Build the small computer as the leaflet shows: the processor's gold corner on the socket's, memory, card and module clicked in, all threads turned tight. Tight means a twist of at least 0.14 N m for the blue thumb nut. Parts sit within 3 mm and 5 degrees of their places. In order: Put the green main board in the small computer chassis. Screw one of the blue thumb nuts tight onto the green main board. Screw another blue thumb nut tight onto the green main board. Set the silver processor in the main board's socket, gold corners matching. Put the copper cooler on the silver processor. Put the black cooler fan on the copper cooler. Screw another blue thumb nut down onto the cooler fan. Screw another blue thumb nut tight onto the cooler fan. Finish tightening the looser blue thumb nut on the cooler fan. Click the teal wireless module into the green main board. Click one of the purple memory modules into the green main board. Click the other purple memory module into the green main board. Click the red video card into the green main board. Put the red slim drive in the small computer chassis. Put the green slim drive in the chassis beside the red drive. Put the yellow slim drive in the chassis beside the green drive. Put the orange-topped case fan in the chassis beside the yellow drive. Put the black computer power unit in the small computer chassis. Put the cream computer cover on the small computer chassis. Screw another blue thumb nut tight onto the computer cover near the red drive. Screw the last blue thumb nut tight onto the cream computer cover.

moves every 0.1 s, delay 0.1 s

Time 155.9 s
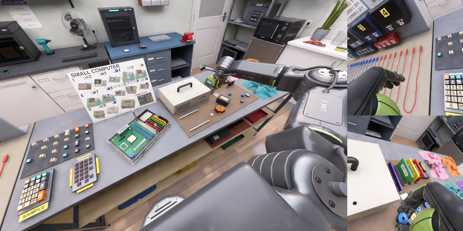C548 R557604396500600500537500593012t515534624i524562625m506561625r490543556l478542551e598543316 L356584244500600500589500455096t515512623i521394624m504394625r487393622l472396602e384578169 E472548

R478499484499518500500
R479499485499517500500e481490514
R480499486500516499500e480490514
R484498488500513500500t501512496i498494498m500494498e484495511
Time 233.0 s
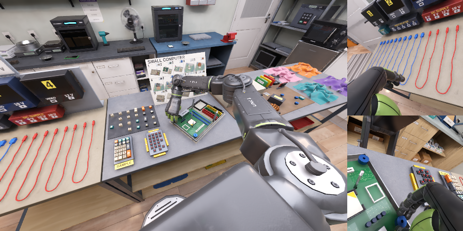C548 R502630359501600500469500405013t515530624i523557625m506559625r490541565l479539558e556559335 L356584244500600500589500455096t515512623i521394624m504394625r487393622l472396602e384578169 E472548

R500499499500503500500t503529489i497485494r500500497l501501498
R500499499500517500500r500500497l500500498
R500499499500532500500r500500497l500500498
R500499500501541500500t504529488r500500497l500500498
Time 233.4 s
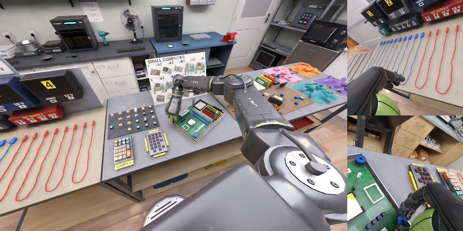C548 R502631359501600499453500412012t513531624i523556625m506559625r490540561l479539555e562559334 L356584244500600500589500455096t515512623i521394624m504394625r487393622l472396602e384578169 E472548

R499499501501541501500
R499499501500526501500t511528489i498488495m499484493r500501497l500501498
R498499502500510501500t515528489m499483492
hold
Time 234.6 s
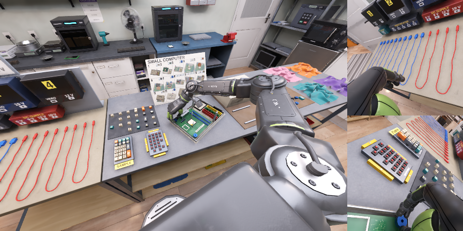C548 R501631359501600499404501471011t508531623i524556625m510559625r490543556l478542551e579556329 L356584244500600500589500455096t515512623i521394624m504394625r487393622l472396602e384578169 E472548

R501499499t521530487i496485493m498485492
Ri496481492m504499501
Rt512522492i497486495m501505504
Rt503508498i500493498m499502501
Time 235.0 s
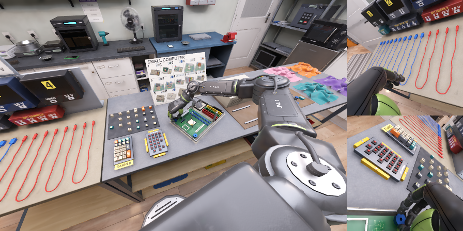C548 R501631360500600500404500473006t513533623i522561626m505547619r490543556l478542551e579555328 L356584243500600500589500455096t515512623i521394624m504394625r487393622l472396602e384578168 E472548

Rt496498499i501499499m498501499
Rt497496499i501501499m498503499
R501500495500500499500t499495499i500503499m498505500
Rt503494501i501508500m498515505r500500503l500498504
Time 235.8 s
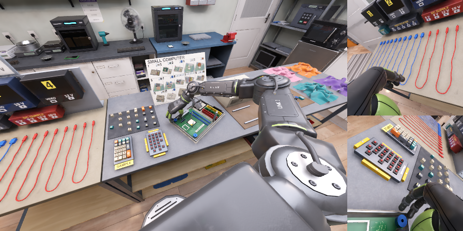C548 R501631359501600500404501473030t513525624i524569625m503571625r490541561l478540556e580555328 L356584244500600500589500455096t515512623i521394624m504394625r487393622l472396602e384578169 E472548

R501497500m502496500r500500502l500500502
R502485500500499500500
R504471501500497500500r500500502
R510466503500491500500r500500502l501500501
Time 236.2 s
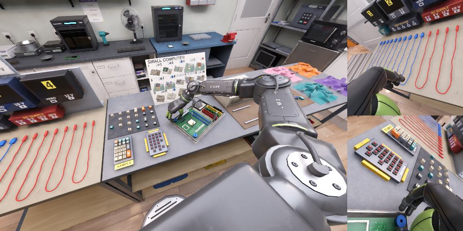C548 R502626359501600500404501472027t515526624i524568625m506568625r490541564l478539558e581553328 L356584244500600500589500455096t515512623i521394624m504394625r487393622l472396602e384578169 E472548

R517467506500485500500
R520471508500483500500
R520474508500482500500r500499501
R520478508499481499500
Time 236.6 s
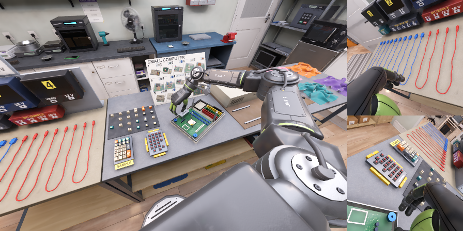C548 R509613362500600500412500452027t515526624i524568625m506568625r490541565l479539559e581550328 L356584244500600500589500455096t515512623i521394624m504394625r487393622l472396602e384578169 E472548

R519481508499482499500
R515486506500486500500
R511490504500491500500
R506495501500495500500
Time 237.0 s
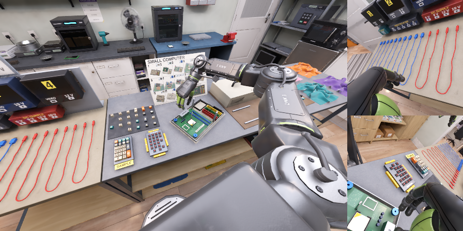C548 R516606366500600500426500433027t515526624i524568625m506568625r490540566l479539559e578548329 L356584244500600500589500455096t515512623i521394624m504394625r487393622l472396602e384578169 E472548

R502498500
hold
hold
hold
B499495500
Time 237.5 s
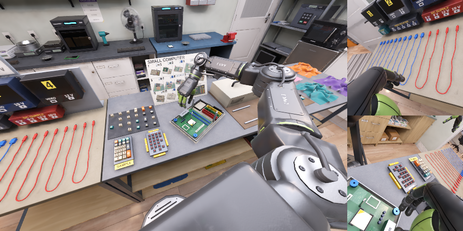C548 R517605366500600500428500431027t515526624i524568625m506568625r490540566l479539559e578548330 L356584244500600500589500455096t515512623i521394624m504394625r487393622l472396602e384578169 E472548

B497486500
B496476500
B494467500
B492458500
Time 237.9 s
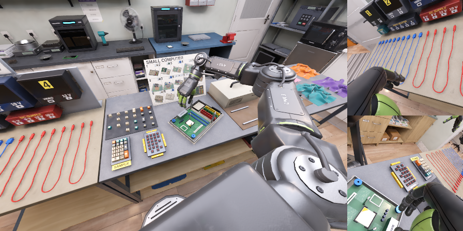C548 R518605366501600500428500431027t515526624i524568625m506568625r490540566l479539559e582548331 L357585244501600500589499455096t515512623i521394624m504394625r487393622l472396602e388578170 E472548

B491451500
B491446499
B490443499
B489440500
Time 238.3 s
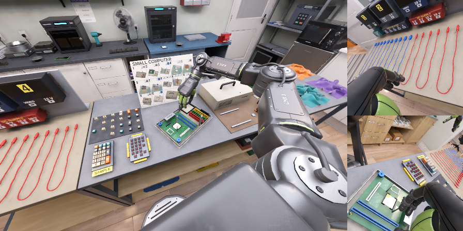C548 R517605366500600500428500431027t515526624i524568625m506568625r490540566l479539559e581548331 L356584244500600500589500455096t515512623i521394624m504394625r487393622l472396602e387578170 E472548

B489439500
R502499499 B489441499
B490443499
B491448500
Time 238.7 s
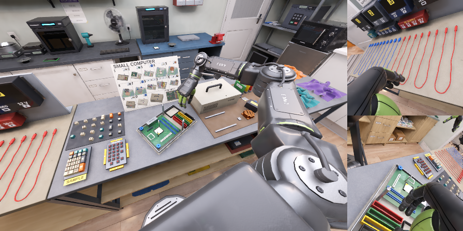C548 R517605366500600500428500431027t515526624i524568625m506568625r490540566l479539559e580548330 L356584243500600500589500455096t515512623i521394624m504394625r487393622l472396602e386578169 E472548

B492454500
B493461500
B494469500
B496478500
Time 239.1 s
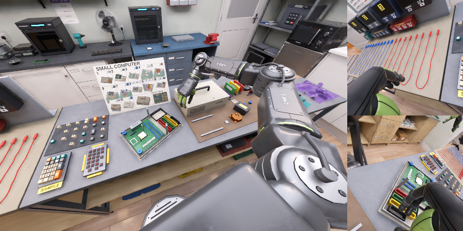C548 R516605366500600499428500431027t515526624i524568625m506568625r490540566l479539559e578548329 L355584243500600500589500455096t515512623i521394624m504394625r487393622l472396602e384578168 E472548

B498488500
hold
hold
hold
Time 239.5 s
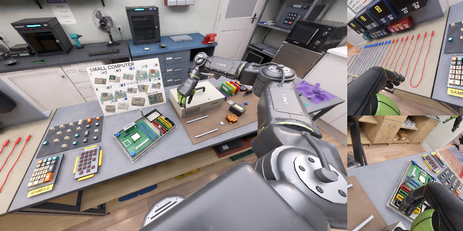C548 R516605366500600499428500431027t515526624i524568625m506568625r490540566l479539559e577548329 L355584243500600500589500455096t515512623i521394624m504394625r487393622l472396602e383578168 E472548

hold
hold
hold
hold
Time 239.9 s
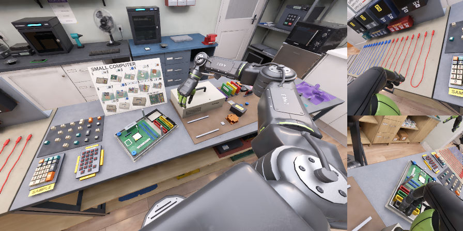C548 R517605366500600500428500431027t515526624i524568625m506568625r490540566l479539559e578548330 L356584244500600500589500455096t515512623i521394624m504394625r487393622l472396602e384578169 E472548

hold
hold
Rt500499500i500501500
Rt500492502i499510502m499494496
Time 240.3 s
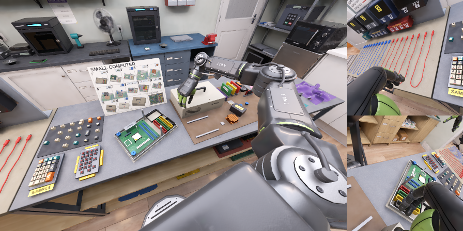C548 R517605366500600500428500431027t515526624i524568625m506568625r490540566l479539559e578548330 L356584244500600500589500455096t515512623i521394624m504394625r487393622l472396602e384578169 E472548

Rt500479502i497523502m499479478
Rt500471500i494528500m500476461
Rt500471497i493524497m501485459
Ri494515496m501496475
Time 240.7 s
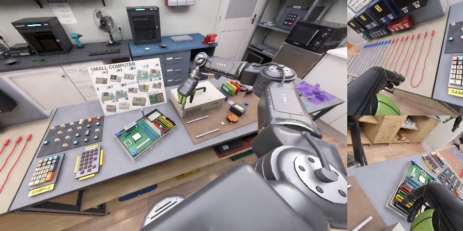C548 R517605366500600500428500431052t515502626i519595627m505544594r490540566l479539559e578548330 L356584244500600500589500455096t515512623i521394624m504394625r487393622l472396602e384578169 E472548

Rm500499490
Ri499503499m500500495
hold
Rm500501498
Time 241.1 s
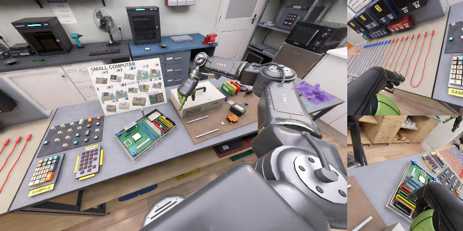C548 R517605366500600500428500431070t515488623i515604624m506543576r490540566l479539559e578548330 L356584244500600500589500455096t515512623i521394624m504394625r487393622l472396602e384578169 E472548

R504499500500497500500t500510501i500488501
R509500503500492500500t500511501i500489501
R514501506500487500500t500513500i500488499
R518502507500484500500t500510495i500488488
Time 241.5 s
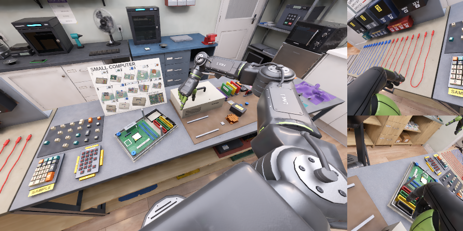C548 R520605367500600500434500425055t515498624i515594625m506543575r490540566l479539559e576549331 L356584244500600500589500455096t515512623i521394624m504394625r487393622l472396602e384578169 E472548

R520502508500483500500t500512489i501486483
R520502508500482500500t501512486i500492490
R520502508500482500500t500506497i500499502m500500498r500501499l500500499
R520502508500482499500t500503494i500499497m501500500r500501500l500500501
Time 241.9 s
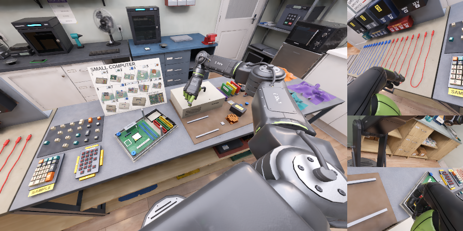C548 R528607371500600499456499410033t516514613i515579611m506543574r490540566l479539559e570549333 L356584244500600500589500455096t515512623i521394624m504394625r487393622l472396602e384578169 E472548

R520502508501482499500t499501497i500498497l500500501
R519502507501482500500t500501494i500500496m500500501r500500501
R520502507500481499500t500500499i500500501r500499500l500500499
R520502508500481499500t500500498i500500498l500500499
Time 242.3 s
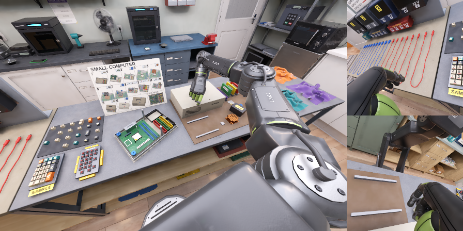C548 R537608375500600500483500401030t515515609i516579610m506543574r490541566l479539560e565550334 L356584244500600500589500455096t515512623i521394624m504394625r487393622l472396602e384578168 E472548

R519502508500482500500t500501500i500498498m500500499r500500499e486496504
R520502508500482500500t500500499i500500498m500501500r500501500e486492503 Le500500500
R520501509501482499500m500501500l500500501e487494503
R520502508501482499500m500500501r500500501e490496502
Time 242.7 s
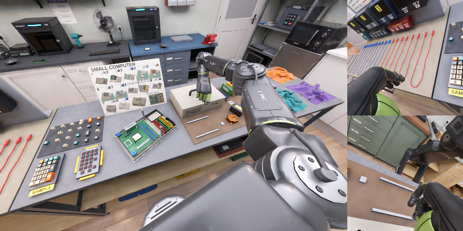C548 R546609379500600499511499401030t515516608i516578608m506544574r490540566l479539559e559548335 L356585243500600500589500455096t515512623i521394624m504394625r487393622l472396602e384578168 E472548

R520501508500481500500e493498500
R520501508500482500500
R519502507500482500500
R520502507501482500500m500500499
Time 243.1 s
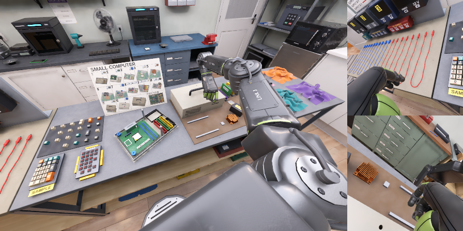C548 R554610383500600499538499408030t515515608i516578608m506544575r490540566l478539560e558547336 L356584244500600500589500455096t515512623i521394624m504394625r487393622l472396602e384578169 E472548

R520501508501482499500
R520500508500482499500
R520500508500482500500
R520500508500482500500
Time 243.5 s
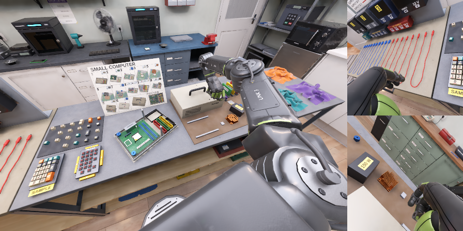C548 R563611387501600499563499422030t515515608i516578608m506544574r490540566l478539560e561546335 L356584243500600500589500455096t515512623i521394624m504394625r487393622l472396602e384578169 E472548

R520500508501482500500
R520499508501481500500
R520499508500482500500
R520499508500482500500
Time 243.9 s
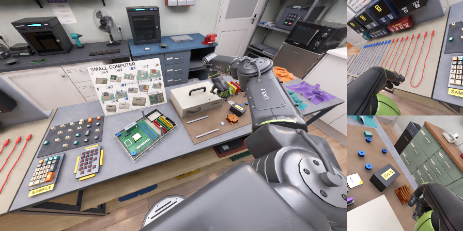C548 R571612390500600499582499443030t515515608i516578608m506544574r490540566l478539560e566544334 L356584243500600500589500455096t515512623i521394624m504394625r487393622l472396602e384578169 E472548

R520499508500482500500
R520499507501482499500
R519499507501482500500
R519499508500482500500e517502493
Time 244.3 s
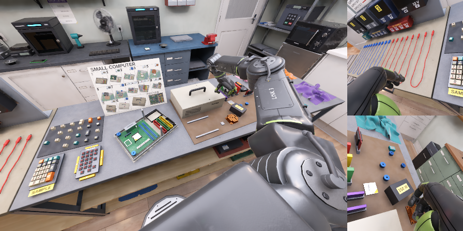C548 R580612394501600499595499467030t515515608i516578608m506544574r490540566l478539560e573542331 L356584244500600500589500455096t515512623i521394624m504394625r487393622l472396602e384578169 E472548

R520499508500481500500e519503492
R520500508500482500500e519505491
R520498508501482500500
R520499507501482500500
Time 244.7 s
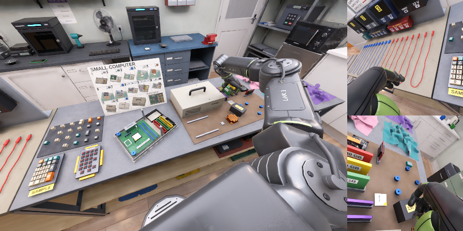C548 R589612398500600499600500495030t515515608i516578608m506544574r490540566l478539560e582544327 L356584244500600500589500455096t515512623i521394624m504394625r487393622l472396602e384578169 E472548

R519498508501482500500
R520499508500482500500
R520501507500482500500
R519504508501482500500
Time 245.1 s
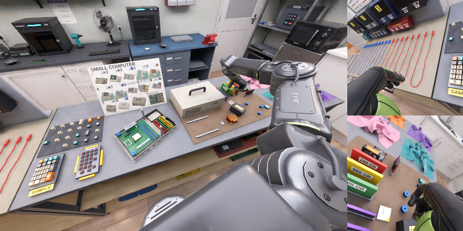C548 R597612402500600499597500523030t515515608i516578608m506544574r490540566l478539560e588544323 L356584244500600500589500455096t515512623i521394624m504394625r487393622l472396602e384578169 E472548

R517515507501485500500
R511532503501490500500
R505539501501495500500
R502533500
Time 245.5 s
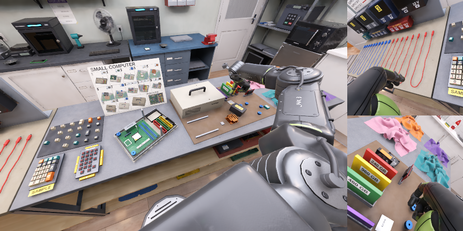C548 R603622405500600499591500542030t515515608i516578608m506544574r490540566l478539560e589549323 L356584244500600500589500455096t515512623i521394624m504394625r487393622l472396602e384578169 E472548

R500522499
R500508499500500500500
R500500499
hold
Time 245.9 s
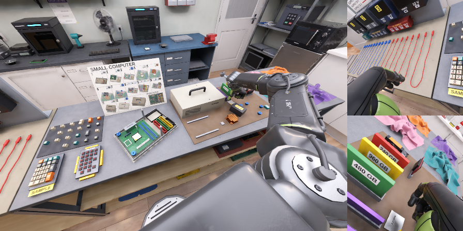C548 R604630405500600499590500543030t515515608i516578608m506544574r490540566l478539560e588552324 L356584244500600500589500455096t515512623i521394624m504394625r487393622l472396602e384578169 E472548

hold
hold
hold
R499498499
hold
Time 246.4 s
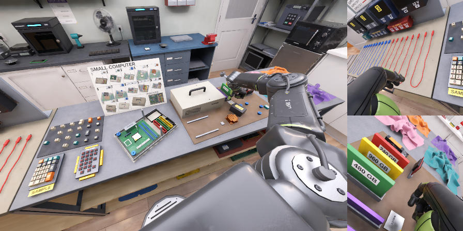C548 R604630405500600499590500543030t515515608i516578608m506544574r490540566l478539560e588552324 L356584244500600500589500455096t515512623i521394624m504394625r487393622l472396602e384578169 E472548

hold
hold
R500512498
R499523498
R499522499
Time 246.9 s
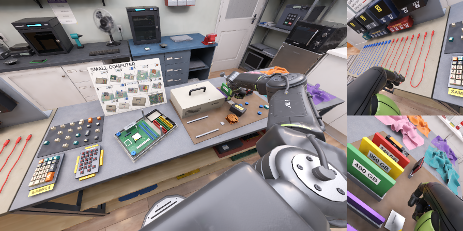C548 R603634405500600499590500543030t515515608i516578608m506544574r490540566l478539560e586554325 L356584244500600500589500455096t515512623i521394624m504394625r487393622l472396602e384578169 E472548

R500515499501500500500
R501507498
hold
hold
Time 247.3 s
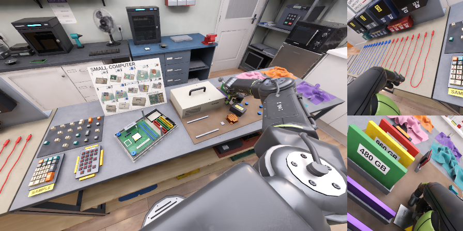C548 R603639405500600500590500543030t516516607i516578608m506544574r490540566l478539560e585556326 L356584244500600500589500455096t515512623i521394624m504394625r487393622l472396602e384578169 E472548

hold
Rt500503499i500495500
Rt501504499
Rt501505499i501495500
Rt501505500i501495500
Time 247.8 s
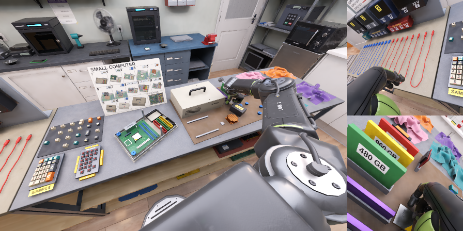C548 R604639405500600500590500543025t516519606i516575607m506544574r490540566l478539560e585556325 L356584244500600500589500455096t515512623i521394624m504394625r487393622l472396602e384578169 E472548

R499500499
Ri500495500
Rt499496500i500495500
Rt499497500i500499500
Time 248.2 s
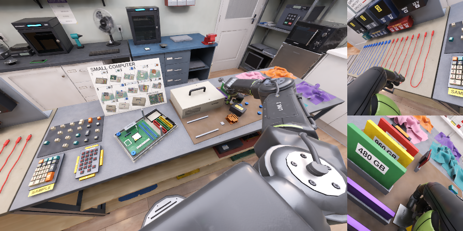C548 R604639405501600500590499543020t517522607i517571607m506544574r490540566l478539560e585556326 L356584244500600500589500455096t515512623i521394624m504394625r487393622l472396602e384578169 E472548

Rt500501499i501498499m500500498r500500498l501500498
Ri500498499m500500497r500500497l501500497
Rt500504499i500497499m500500497
Rt500503500i500496500m500500497r500500497l500500497
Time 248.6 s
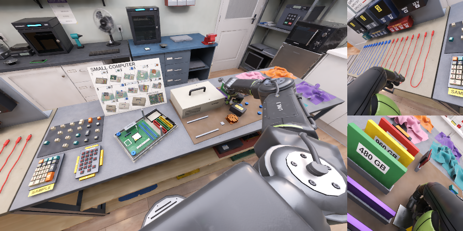C548 R603640405500600500590500543020t516521606i517570607m506544572r490540564l479539558e585557326 L356584244500600500589500455096t515512623i521394624m504394625r487393622l472396602e384578169 E472548

Rm500500497r500500497
Rm500500497l500500498
Rm500500497r500500497l500501498
R500499499
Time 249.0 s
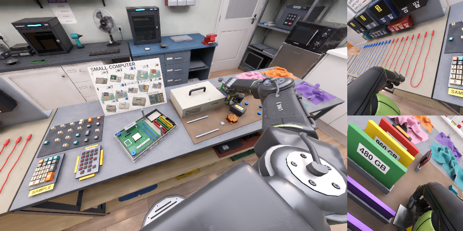C548 R603639405500600500590500543020t516522607i517570608m506544568r490540561l479539555e585556326 L356584244500600500589500455096t515512623i521394624m504394625r487393622l472396602e384578169 E472548

R500496499i501496499m500500497r500501498l500501498
R500492499
R501486499
R501479498t500504498i500494498m500501499r499501499l500501499
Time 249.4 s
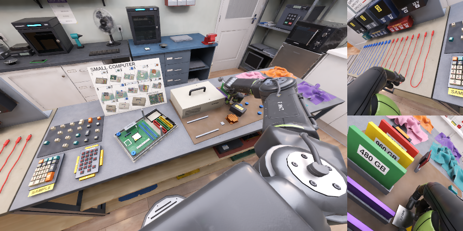C548 R603637405500600500590500543020t516522607i517570608m506544565r491541559l479541553e586555325 L356584244500600500589500455096t515512623i521394624m504394625r487393622l472396602e384578169 E472548

R500467499
R499456499
R495452496500499500500
R489453493
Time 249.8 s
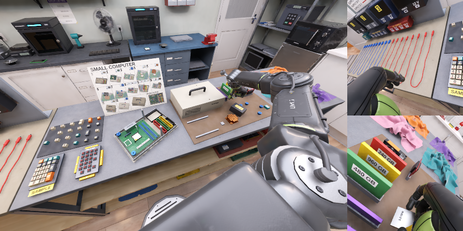C548 R603622405500600500590500543020t517522607i517570608m506545564r490542558l478542552e592547321 L356584244500600500589500455096t515512623i521394624m504394625r487393622l472396602e384578169 E472548

R475465487500499500500
R462480481499498500500
R455491479499497500500
R454497478500497500500
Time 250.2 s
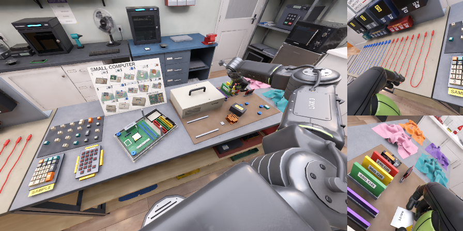C548 R590609399500600500589500546020t517522607i517570608m506545564r490542558l478542552e596544318 L356584244500600500589500455096t515512623i521394624m504394625r487393622l472396602e384578169 E472548

R453499477500497500500
R453500477499497500500
R452500477499497501500
R453501476499497501500
